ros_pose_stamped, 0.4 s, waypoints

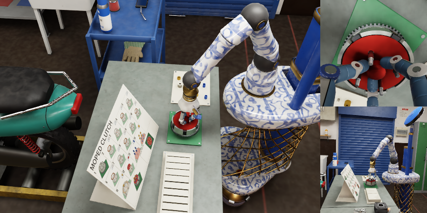R 433 112 81, 2 -2 -100, 96 -26 3, 24, tips 0 -16 145, 19 9 146, -20 10 147. Base. Camera 676 972 1212, -9 -64 -76, -99 15 -1
pose: {position: {x: 0.4327, y: 0.1123, z: 0.0809}, orientation: {x: 0.795, y: 0.606, z: 0.004, w: 0.014}}
gripper: {position: 0.0237}
thumb: {thumb_x: 0.0000, thumb_y: -0.0162, thumb_z: 0.1447}
index: {index_x: 0.0193, index_y: 0.0089, index_z: 0.1463}
middle: {middle_x: -0.0201, middle_y: 0.0095, middle_z: 0.1465}
base: {forward: 0.0000, left: 0.0000, turn_left: 0.000}

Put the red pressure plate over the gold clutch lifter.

pose: {position: {x: 0.4327, y: 0.1125, z: 0.0989}, orientation: {x: 0.795, y: 0.606, z: 0.004, w: 0.014}}
gripper: {position: 0.0255}
thumb: {thumb_x: 0.0000, thumb_y: -0.0171, thumb_z: 0.1447}
index: {index_x: 0.0203, index_y: 0.0089, index_z: 0.1462}
middle: {middle_x: -0.0211, middle_y: 0.0095, middle_z: 0.1465}
base: {forward: 0.0000, left: -0.0001, turn_left: 0.000}
